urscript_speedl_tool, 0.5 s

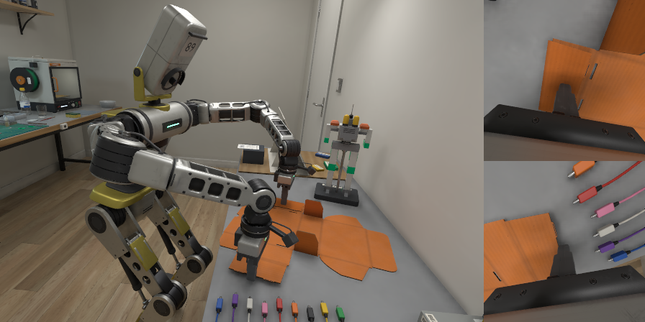R 53 471 535, 0 100 -1, -33 -1 -95, 0. L 188 471 930, 0 100 0, -32 0 -95, 0. Base. Camera 488, 2 33 95, 100 -6 0

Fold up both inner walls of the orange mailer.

speedl(in_tool([0.001, -0.006, -0.057, 0.00, 0.00, 0.00]), a=5) # right
rq_move(255) # right
speedl(in_tool([0.000, 0.000, 0.000, 0.00, 0.00, 0.00]), a=5) # left
rq_move(255) # left
set_base([0.000, 0.000, 0.000])
